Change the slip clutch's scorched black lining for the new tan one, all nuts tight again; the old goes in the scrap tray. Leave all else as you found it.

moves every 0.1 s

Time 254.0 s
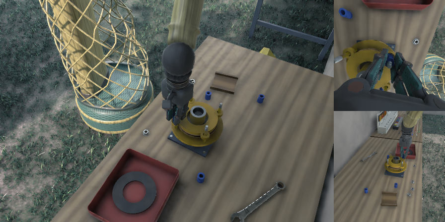C550 R504671387500600500425500566019e518535477

hold
hold
hold
R500500501
R500500501
hold
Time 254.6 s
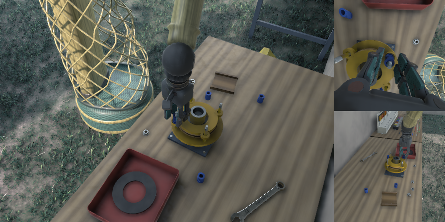C550 R504671387500600500425500566036e518535477

hold
R500494501
R500487501500499500500
R499476501500494500500
R497469502500488500500
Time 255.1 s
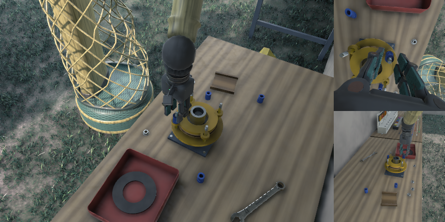C550 R504664387500600500421500562036e517531479

R489473503500481500500
R480484504500476500496e485474492
R473498504501471500500e480477483
R470509504501468500500e478482477
R472518504500468500500
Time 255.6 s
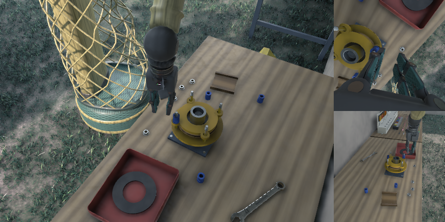C550 R491661389500600500401500516032e509519474

R476523505500467500500
R480528504500467500500
R483530503500467500500e476502467
R484532503500467500500e473503465
R485532503500467499500
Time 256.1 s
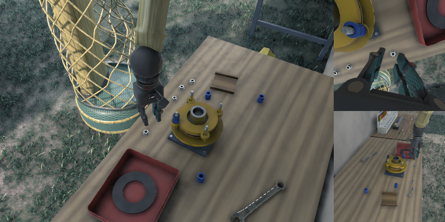C550 R481678391500600501410500456032e496519457

R487531503500467499500
R488529503499469500500
R492523502499476500500
R496516501500484500500
R499508501500492500500
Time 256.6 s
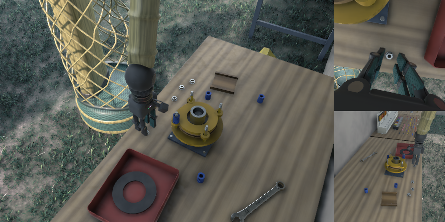C550 R477691392500600500438500422032e485524443

hold
hold
hold
R499503501
R499508501
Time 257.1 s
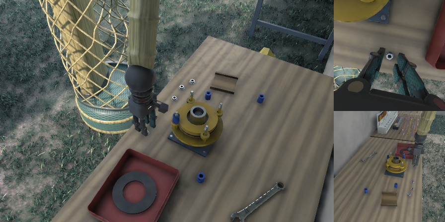C550 R477692392500600500438500421032e485525443

R499513500
R500514500
R500512501
R500507501
R500503501
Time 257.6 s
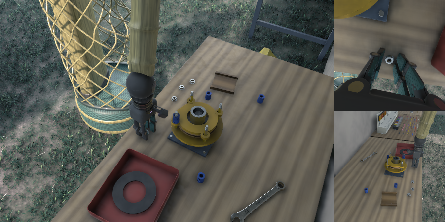C550 R477698392500600500438500421032e484530440

hold
hold
R499500500500500500468
hold
R500499501
hold
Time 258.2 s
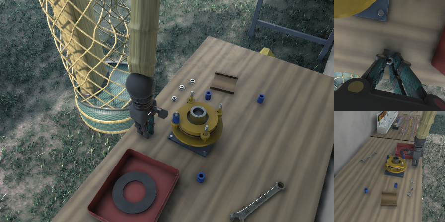C550 R477698392500600500438500421013e484530440

hold
hold
R499494500500498500500e495493499
R500487500500495500500
R502477501500486500500
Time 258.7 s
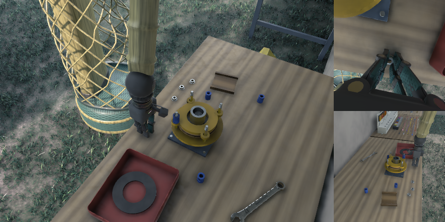C550 R476696392500600500441500419013e483528440

R505469501500476500500
R508465500500470500500
R510465499500469500500e498474513
R513467498500469500500e505477517
R514468498500469500500e510480521
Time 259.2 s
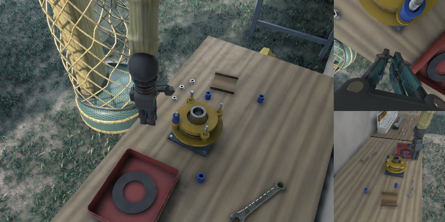C550 R480680391500600500483500401013e481514446

R515467499500469500500e511480523
R514467499500469500500e510482522
R516468498500469500500e511484522
R518471498500469500500e509487519
R525477497500469500500e512493518
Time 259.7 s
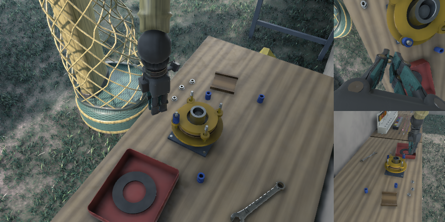C550 R489662390500600500546500411013e486504457

R529484496500470500500e516500517
R529494496500471500500e517508512
R526503497500474500500e509510502
R517510498500481500500
R507511499500487499500
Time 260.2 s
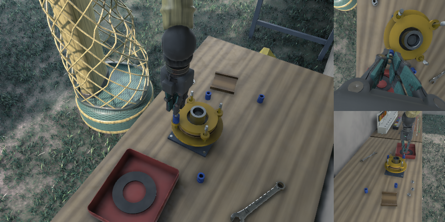C550 R503660388499600500582501443013e493508461

R501507500500493499500
R500501501
hold
hold
R500502501
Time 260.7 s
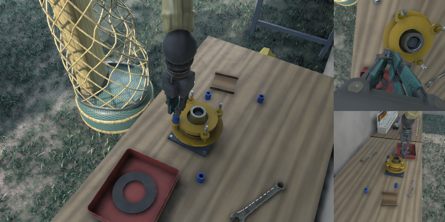C550 R504662388500600500586500449013e492508459

R499504500
R499506500
R500506501
R500505501
R500504501
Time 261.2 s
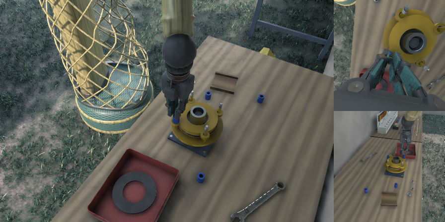C550 R504665388500600500586500448013e492510458

R500502501
hold
hold
R500500501499507500500
R500500501499516500500
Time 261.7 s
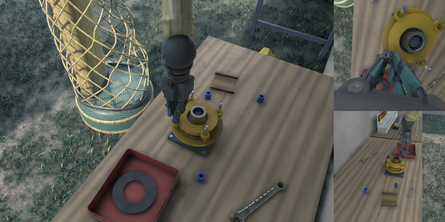C550 R504665388500600500582500442013e493511459

R500500501500526500500
R500500501500534500500
R500500501500545501500
R500500501500554501500e527518521
R500500501500558501500
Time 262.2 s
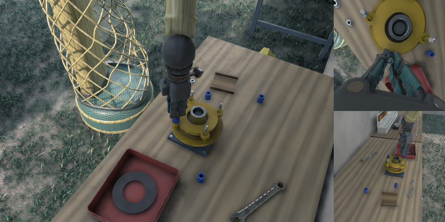C550 R504665388500600500517500401013e503517467

R499500500500559501500
R499501500500558501500
R499501501500557501500e522523520
R499501501500556501500
R499501500500556501500
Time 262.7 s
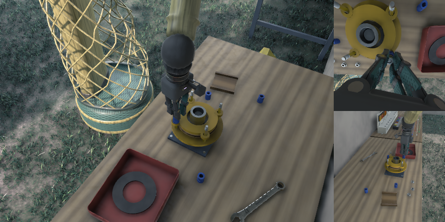C550 R504665388501600500422501437013e515528477

R499501500500556501500e516522516
R500501500500554501500
R499501500500554501500
R499501500501554501500e510518510
R499501500501554501500
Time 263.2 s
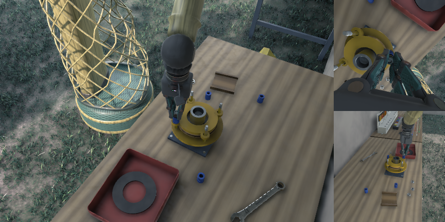C550 R504665388501600500403501523013e522538484

R499501500500554501500
R500501500500553501500
R500501500500554501500
R499501500500553501500e506513508
R499501500500553501500
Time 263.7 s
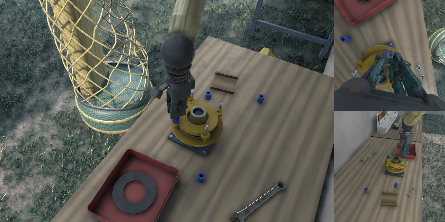C550 R504665388501600500476501597013e526546488

R499501500501552501500
R499501500501551501500
R499501500500551501500
R499501500500552501500
R500501500500552501500
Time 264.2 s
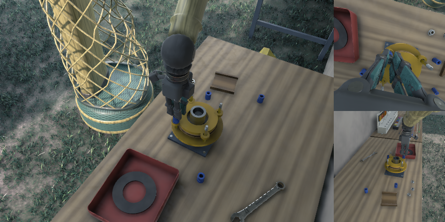C550 R504665388501600500566500575013e528552491

R499501500500546501500
R499501500500528501500
hold
hold
R499501500500500500512
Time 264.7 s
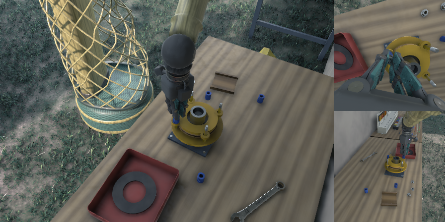C550 R504665388500600500587500548013e529554493

hold
hold
hold
hold
R500498501500486500500
R500498501500466500500e497491495
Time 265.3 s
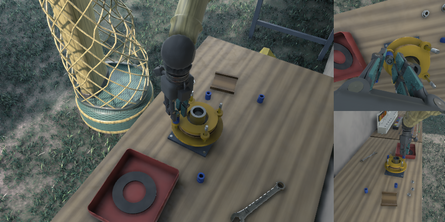C550 R504666388500600500586500550025e529554492

R500498501500453500500
R500498500500450500500
R500499501500449500500
R500499501500448500500
R500499501500447500500
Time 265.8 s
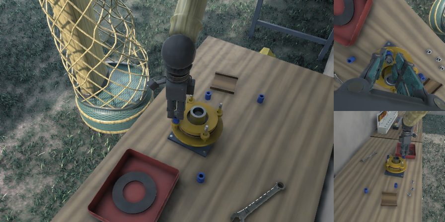C550 R504665388500600500507500600025e527548490

R500499500500447500500
R500499501500447499500
R500499501500447499500e493484492
R500499500500447500500
R500499501500446500500
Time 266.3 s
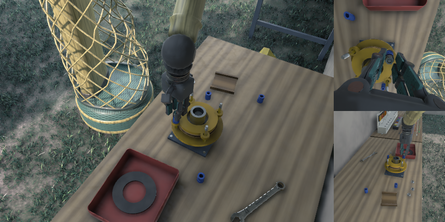C550 R504665388500600500421500561025e524542486

R500500501500446500500
R500499501500447499500e490481489
R499499501500447499500
R499498500500447500500
R500500501500446500500
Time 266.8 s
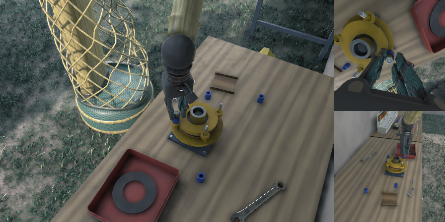C550 R503665388500600500406500467025e519533481

R501499501500445499500e486481486
R500499501500444499500e483478483
R499498500500444500500
R500499500500443500500e480479482
R500500501500442500500
